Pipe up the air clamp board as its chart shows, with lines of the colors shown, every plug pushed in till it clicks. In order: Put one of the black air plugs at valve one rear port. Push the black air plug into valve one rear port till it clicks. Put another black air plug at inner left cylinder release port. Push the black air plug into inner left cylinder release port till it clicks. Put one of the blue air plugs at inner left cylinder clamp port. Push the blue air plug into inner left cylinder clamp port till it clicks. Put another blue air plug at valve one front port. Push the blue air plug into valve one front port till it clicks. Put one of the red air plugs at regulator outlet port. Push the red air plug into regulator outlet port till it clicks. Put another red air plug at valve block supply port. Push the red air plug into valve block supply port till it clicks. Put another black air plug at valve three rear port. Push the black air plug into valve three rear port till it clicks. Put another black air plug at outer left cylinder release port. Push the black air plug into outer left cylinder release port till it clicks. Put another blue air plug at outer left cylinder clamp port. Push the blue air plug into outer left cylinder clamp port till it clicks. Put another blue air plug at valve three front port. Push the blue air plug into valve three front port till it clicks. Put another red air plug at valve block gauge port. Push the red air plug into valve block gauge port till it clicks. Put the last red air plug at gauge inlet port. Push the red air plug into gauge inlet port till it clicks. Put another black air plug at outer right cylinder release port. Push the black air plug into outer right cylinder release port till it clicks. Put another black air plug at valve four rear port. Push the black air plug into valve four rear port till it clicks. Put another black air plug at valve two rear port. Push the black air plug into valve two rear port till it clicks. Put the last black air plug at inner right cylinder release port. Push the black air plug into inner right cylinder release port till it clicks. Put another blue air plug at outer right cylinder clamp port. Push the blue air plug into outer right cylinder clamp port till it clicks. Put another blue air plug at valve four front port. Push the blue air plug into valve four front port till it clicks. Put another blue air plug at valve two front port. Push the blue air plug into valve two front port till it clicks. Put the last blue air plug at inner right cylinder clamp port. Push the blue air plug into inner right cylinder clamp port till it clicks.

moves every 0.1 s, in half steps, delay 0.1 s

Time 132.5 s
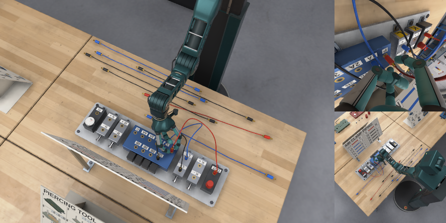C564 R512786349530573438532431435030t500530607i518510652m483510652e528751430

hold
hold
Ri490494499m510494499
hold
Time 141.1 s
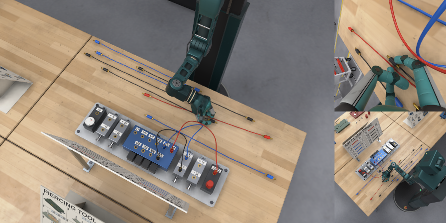C564 R560802389556579475428561533030t500530606i517510653m482510652e546768468

R497504489
R494502486
R494502486
R498504493
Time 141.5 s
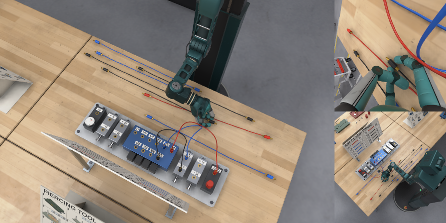C564 R559803387556579475428562532030t500530606i517510653m482510652e544767466

R500506500
R501506502
hold
R501504502m501500501
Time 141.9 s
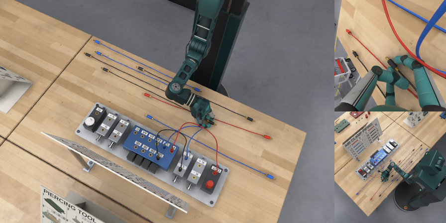C564 R559804387556579475428562532029t500530606i516509652m483510652e544767466

Ri502501500
hold
Ri503502501m499501502
Rm497501502
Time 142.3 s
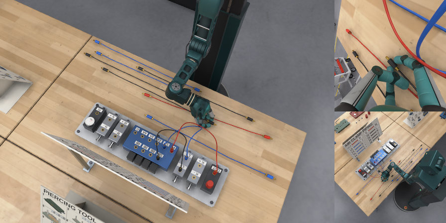C564 R559804387556579475428562532028t500530606i517510652m485509652e544767466

Ri494497501m506497501
Ri488493496m514492494
Ri489494496
Ri493497497m509496495
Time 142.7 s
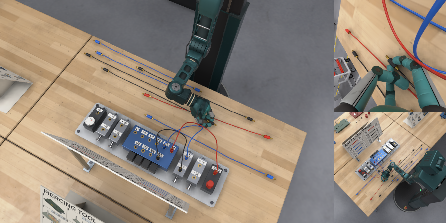C564 R559804387556579475428562532022t500530606i513508652m489506652e545767466

Ri494498497m508497495
Ri494498498m508497496
Ri494497497m508497496
hold
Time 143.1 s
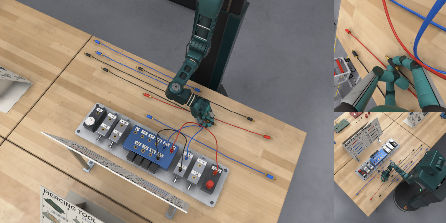C564 R559804387556579475428562532022t500530606i514508652m489506652e545767466

hold
hold
R500498500
R500496500
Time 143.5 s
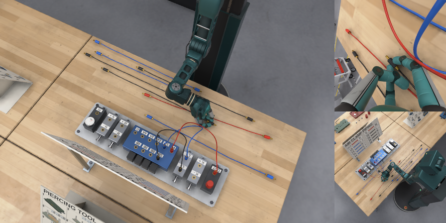C564 R559804387556579475428562532023t500530606i514508652m489506652e545767466

hold
hold
hold
hold
Ri492495499m509495497
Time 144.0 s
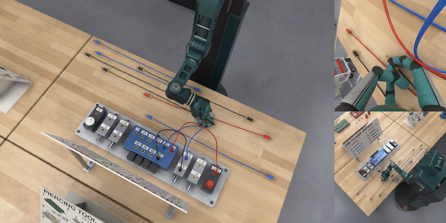C564 R559803387556579475428562533022t500530606i514508652m489506652e545767466

Rt500499498i486492493m515491491
Ri485491491m514492491
Rm512493492
Ri484491491m510495494
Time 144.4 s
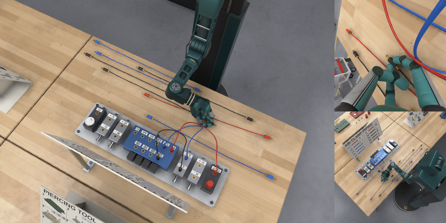C564 R559803387556579475428562532020t500529604i515508654m492505651e545767466

Rt500500501
Ri484490490
hold
hold
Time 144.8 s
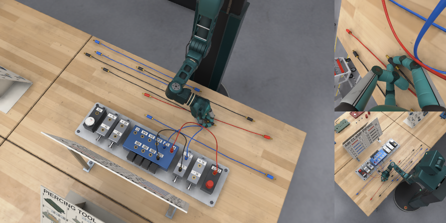C564 R559803387556579475428562532020t500529605i514508653m492505651e545767466

hold
R498484501
R493468502499498502500
R482452505499498504500
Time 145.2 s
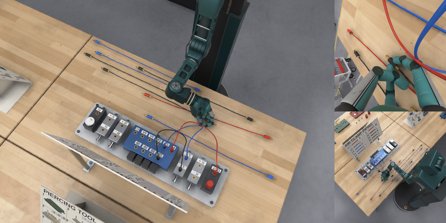C564 R559800387556579475428561532020t500529605i514508653m492505651e544767466

R470438504495498509500
R451424497485498525500
R434418484476496541500
R425424471473494553500
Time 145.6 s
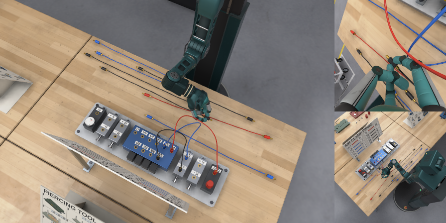C564 R548785386542585467417550525020t500529605i514508653m492505651e542767463

R421436462472492559500
R420448457471490560500
R419456455472490563500
R418460453474488563500
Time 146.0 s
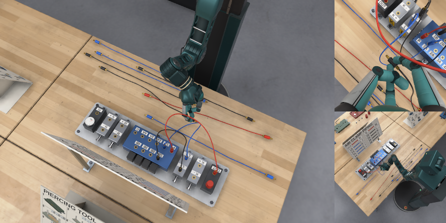C564 R530773377506587450402513512020t500529605i514508653m492505651e537764454

R418464453476488564500
R416472452478486565500
R416480452485482564500
R416486452491478564500
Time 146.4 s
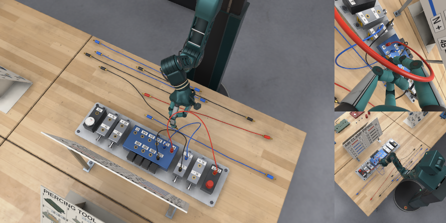C564 R511767366474573436405468502020t500529605i514508653m492505651e534762448

R417494456499474564500
R420502459508472562500
R425512463515470560500
R434526467524468556500
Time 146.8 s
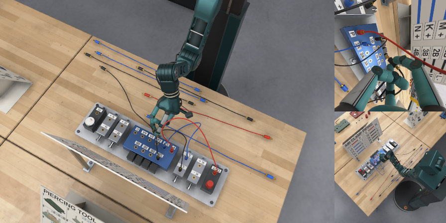C564 R493766357458559431430430482020t500529605i514508653m492505651e531758441

R444544470531468552500
R460566470533470544500
R476580475530476535500
R489570487519486520500
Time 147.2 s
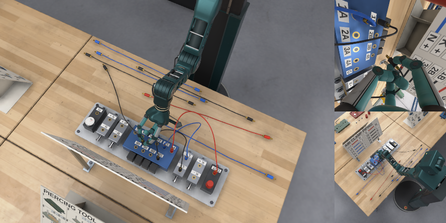C564 R484779351453560435463420453020t500529605i514508653m492505651e530755436

R499548496508494508500
R502526501
hold
hold
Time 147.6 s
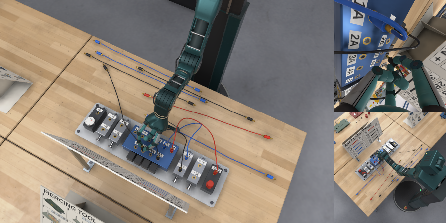C564 R484785351453560436467420450020t500529605i514508653m492505651e531756436

hold
hold
R500508500503506503500
R502514501505510504500
R502514499505508504500
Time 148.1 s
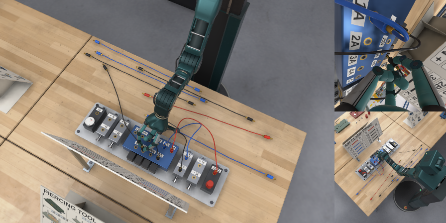C564 R483787351450561438467421449020t500529605i514508653m492505651e532756435

R502512499
R500510500
R499510502
hold
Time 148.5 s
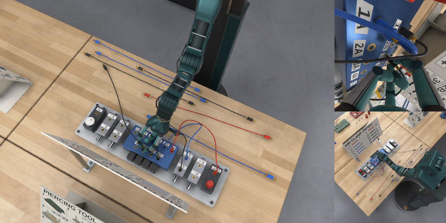C564 R484789351448561440466421449020t500529605i514508653m492505651e533756435

R500504500
hold
hold
R500506500
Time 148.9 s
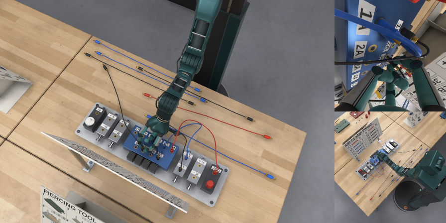C564 R484789351448561440466421449020t500529605i514508653m491505651e533756435

R500512500
R500514500
R500514500
hold
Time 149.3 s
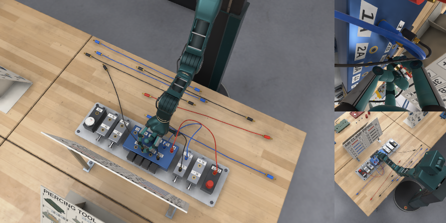C564 R484791351448561440466421449020t500529605i514508653m491505651e533756435

hold
hold
Ri506503500m493504499
Rt500501501i508505499
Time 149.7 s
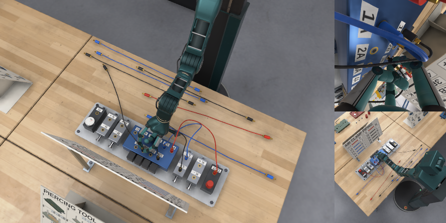C564 R484791351448561440466421449021t500529605i514508652m490506651e533756436

Ri508505499m493504499
Rt500500501i505503501m492505501
Rt500499498i499499501m497502502
Ri497498501
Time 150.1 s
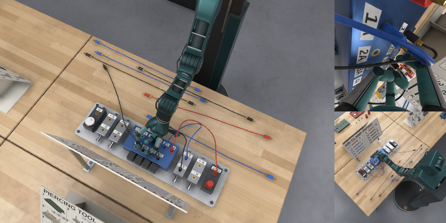C564 R484792351448561440466421449034t500529606i521512652m481511651e533756436

Ri496498500m502499501
R500500500m502499501
hold
Rt500500501
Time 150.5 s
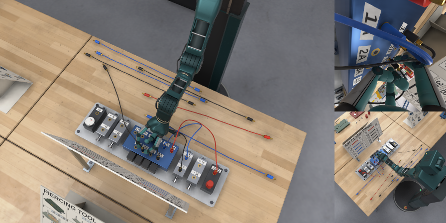C564 R484792351448561440466421449029t500529605i517510652m483510652e533756436

hold
Rt500501502
R500498500
R499488498504496493500
R497478495511492484500
R493474494514490481500
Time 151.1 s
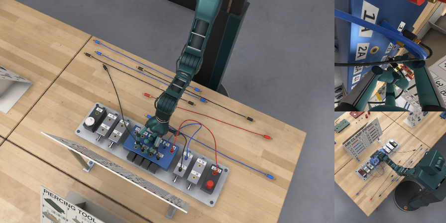C564 R484789350453566441464425445030t500530606i517510652m483510652e530754433

R493476494512490480500
R497484497508494488500
R500492500
hold
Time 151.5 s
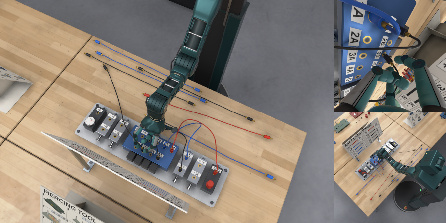C564 R483786350463573443460432439030t500530606i517510652m483510652e526750429

hold
Ri492495500m508496500
Ri490494498m511494498
Ri489493496m511493496
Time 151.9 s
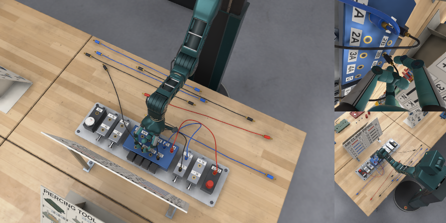C564 R483786350462573443460432439021t500530606i512507652m489507652e526750429

Ri490494496m509495496
Ri487493494m513492493
hold
R500502500
hold
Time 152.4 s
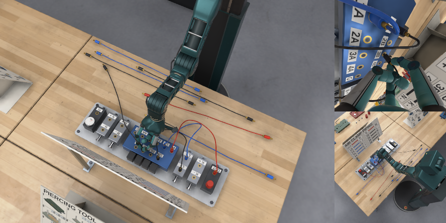C564 R483786350462573443460432439017t500530606i509505652m491505652e526750429

Rt500499498
hold
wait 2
R501502496
R502504494
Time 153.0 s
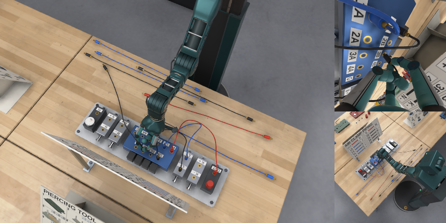C564 R483786350462573443460432439017t500529604i509505652m491505652e526750429

R501508496
R501512498
R502516501
R502522501
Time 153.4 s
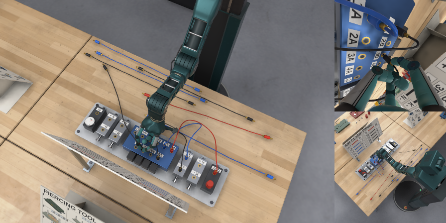C564 R483786349462572442460431440017t500529604i509505652m491505652e526749428

R502526501
R502528501
Rt500500499
hold
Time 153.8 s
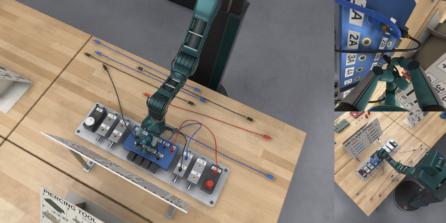C564 R483788349462572442460430440017t500529604i509505652m491505652e527750429

hold
R501512498t500500501
R501506498t500500502
R501500498t500501502
R501496498
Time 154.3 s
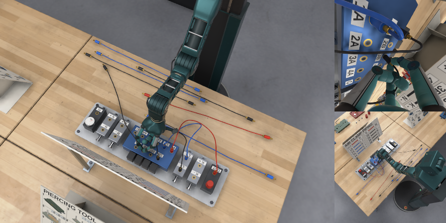C564 R483788349462573443460431440017t500529605i509505652m491505652e526750429

R501496498
R501496498
hold
hold
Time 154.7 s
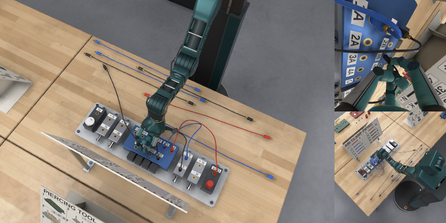C564 R483787349462573443460432439017t500530606i509505652m491505652e526750428

Rt500499499i508504500m492504500
hold
Ri508504499m492504499
Rt500500501i506504500m492504500
Ri502501501m497502501
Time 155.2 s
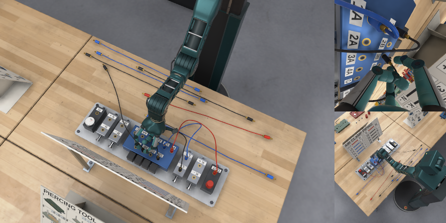C564 R484787349462573443460432439029t500529605i517510652m483510651e526749428

Rt500501502i500500501m499500501
hold
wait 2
R504488507
R508476515498500501500
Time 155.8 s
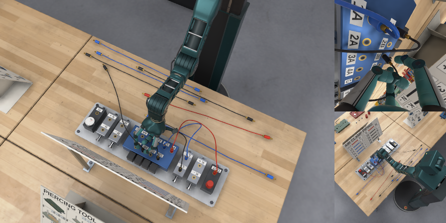C564 R484787349462573443460432439031t500530607i517510653m482510652e526750429

R514462525490500506500
R514450533482498514500
R500434546477492525500
R482424559478484533500
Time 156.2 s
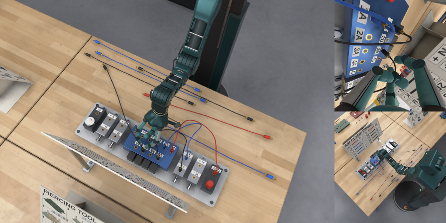C564 R486777355458565436466424445031t500530607i517510653m482510652e531756437

R457436573492478537500
R439458585507476541500
R430486591525476538500
R429508593537476533500
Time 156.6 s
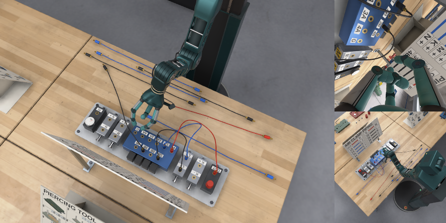C564 R476765371454551427497417444030t500530607i517510653m482510652e530761448

R431524593546478527500
R433534594554482523500
R435538592560486516500
R439538593564488509500
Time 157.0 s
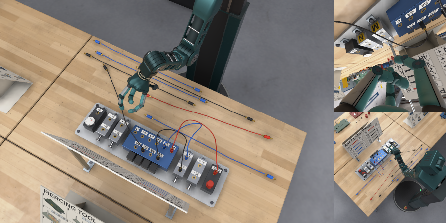C564 R462771391454566440521443421031t500530607i517510653m482510652e527761451

R443538594565490505500
R447538595566492501500
R449538596568492500500
R451538595569492498500
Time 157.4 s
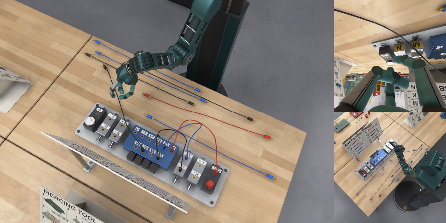C564 R450779412456585473530485406030t500530607i517510653m482510652e522759451

R455540596569494496500
R456540594568494496500
R457542596568494496500
R459544597568492494500
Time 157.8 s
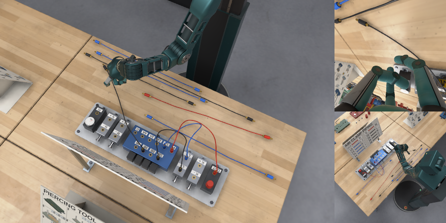C564 R441788434459590514535530411031t500530607i517510653m482510652e519758451

R463544591564492495500
R468540580555492494500
R475530560540494497500
R486520536525496499500
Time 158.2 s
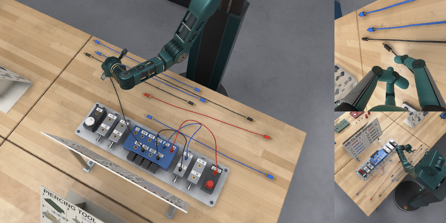C564 R434796453462578549542562434030t500530607i517510653m482510652e516757452

R495510517513498499500
hold
hold
hold
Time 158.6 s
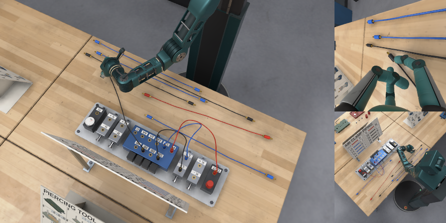C564 R432798457462574555543567439031t500530607i517510653m482510652e515757452

hold
hold
R495506503500502500500
R492514508500504500500
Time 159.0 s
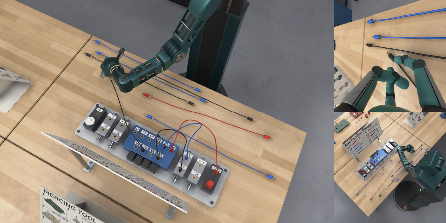C564 R432798457462574555543567439031t500530607i517510653m482510652e515757452

R486522513500506500500
R485526517500508500500
R488524515
R492516512
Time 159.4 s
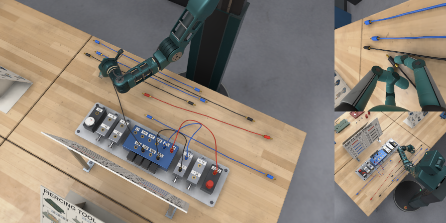C564 R429803460465574557540567437030t500530607i517510653m482510652e510754451

R496508507
Rm500500501
Ri502501501m500500502
hold
